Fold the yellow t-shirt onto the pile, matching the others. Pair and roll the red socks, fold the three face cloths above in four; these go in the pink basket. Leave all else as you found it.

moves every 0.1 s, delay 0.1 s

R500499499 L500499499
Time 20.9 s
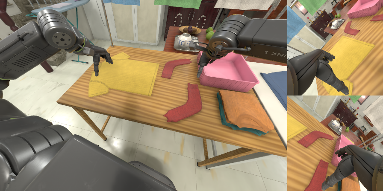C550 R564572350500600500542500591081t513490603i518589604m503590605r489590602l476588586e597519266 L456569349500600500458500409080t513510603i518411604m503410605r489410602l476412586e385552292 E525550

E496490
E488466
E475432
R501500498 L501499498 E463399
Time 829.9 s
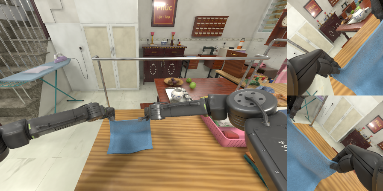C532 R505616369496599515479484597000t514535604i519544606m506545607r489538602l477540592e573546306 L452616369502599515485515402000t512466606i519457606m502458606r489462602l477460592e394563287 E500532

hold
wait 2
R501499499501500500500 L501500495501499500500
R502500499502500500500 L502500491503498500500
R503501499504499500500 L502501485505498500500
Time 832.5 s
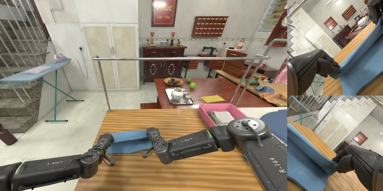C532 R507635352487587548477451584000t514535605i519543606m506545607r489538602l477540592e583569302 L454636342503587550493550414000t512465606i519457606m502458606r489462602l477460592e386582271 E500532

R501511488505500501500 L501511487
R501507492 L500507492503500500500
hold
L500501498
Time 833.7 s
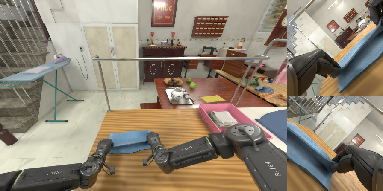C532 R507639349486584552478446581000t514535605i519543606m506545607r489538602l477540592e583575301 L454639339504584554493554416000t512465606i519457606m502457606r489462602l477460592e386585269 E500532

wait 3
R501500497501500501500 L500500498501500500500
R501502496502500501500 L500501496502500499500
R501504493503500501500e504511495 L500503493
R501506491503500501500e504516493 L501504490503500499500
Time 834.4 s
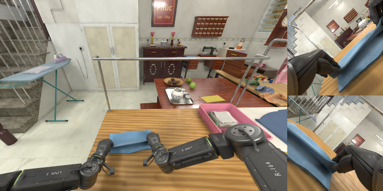C532 R507639349486584553478445581000t514535605i519543606m506545607r489538602l477540592e583575301 L454639339504584555493555417000t512465606i519457606m502457606r489462602l477460592e386585269 E500532

R501506489503500501500e504518492 L501506489503500500500
R501506489504500501500e506518491 L501506488504500500500
R501506490e506517491 L501505490
R501505492503500501500e504516492 L500504491503500499500
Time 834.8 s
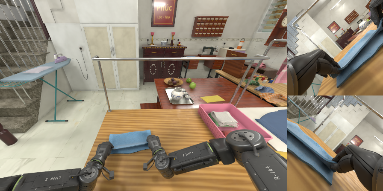C532 R507641346485582555479443579000t514535605i519543606m506545607r489538602l477540592e584580299 L454641336504582557494557418000t512465606i519457606m502457606r489462602l477460592e386587268 E500532

R501503494e503511494 L500503494
hold
hold
hold
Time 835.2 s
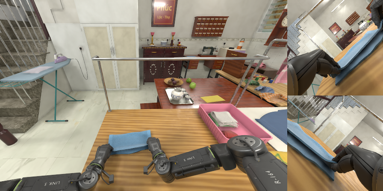C532 R507643344484581557479441578000t514535605i519543606m506545607r489538602l477540592e586584297 L454642334505580559494559420000t512465606i519457606m502457606r489462602l477460592e386588267 E500532

hold
Lt506463481i496521489
R501498498t502521489i498488494m498493495r499506501l499505501 L500498498499500501500t504475489i498512495m502503497r500493502l498495501
R501497497499500500500t500499498i499507500m498509499r499514501l498516501 L500497497t501501498i499492500m501490499r499485502l497484502
R501497497t499482500i499517500m498515499r500523501l499521500 L500496496t501514499i499479501m500480499r499479501l499477500
R501496496t499480500i498515499m499514499r501519500l501516499 L500496496499500500500t500520499i497479500m501481500r500483499
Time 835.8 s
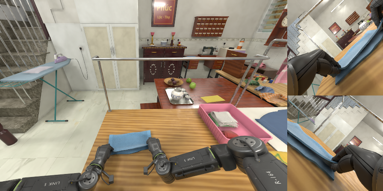C532 R508642344484581557479441578000t514534604i520545606m504547606r488544602l476546593e586584297 L454642334505581559494559419000t513465605i521456606m503454606r489456603l475454593e386588266 E500532

R501496496499500499500t499481501i498515499m500512499l501509499 L501496496t500522499i498484498m501487499r501490499l502491499
R501496496t500492500i499507499m500506499r501505499l501506499 L501496496499501500500t500512499i499494498m501495499r501492499l502494499
R501496496499500499500t500498500m500503500 L501496496t500504500i499499499
R501497496 L500496496498500501500
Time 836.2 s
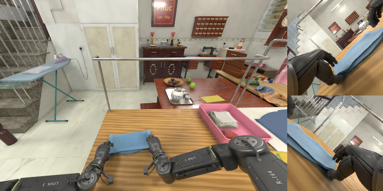C532 R508641343485581556479442579036t512515604i518563605m503563605r489562602l476562592e586584297 L454641333505581558494558419038t513486604i518435605m503436605r489438602l477436592e385587266 E500532

R501497495498500500500t500501500 L500497496l500499500
R501497495 L500496495
R501496496 L500496496499500500500
R501496497499500500500 L500497496
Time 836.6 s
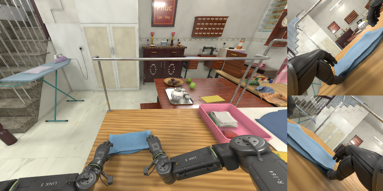C532 R508641342485582555479443579036t513515604i518563605m503564605r490563602l476565592e587583297 L454641332504582556493557418038t513486605i517435605m503435605r489435602l477433592e385587266 E500532

R501497497 L500497497499501500500
hold
hold
hold
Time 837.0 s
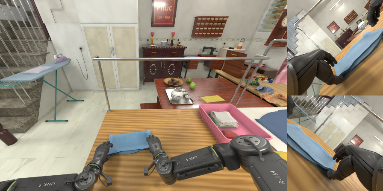C532 R508640341485583554478444580035t513516604i518563605m503564605r490563602l476565592e588583296 L454640331505583556493556417038t513486605i517435605m503435605r489435602l477433592e384586265 E500532

hold
R502498493499499499500e505503496 L500498494
R504497487e509506492 L500495489499501500500
R507495482498499499500e513505490 L501490488497504501500
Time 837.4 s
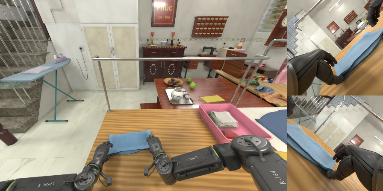C532 R508640340485583554478445580035t513516604i518563605m503564605r490563602l476565592e588583296 L454639330505583555493556417038t513486605i517435605m503435605r489435602l477433592e384586265 E500532

R509492481498498499500 L502484492495508501500
R512488483498497499500 L505478499493512502500
R513485485497497500500 L508473505491514502500
R514483488497497500500 L511470510491516502500
